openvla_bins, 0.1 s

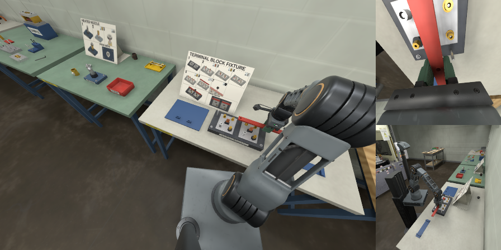R 419 13 662, 0 56 83, 43 -75 50, 24. Base. Camera 671, 0 -56 -83

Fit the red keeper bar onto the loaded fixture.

112 117 135 128 128 128 1 128 128 128
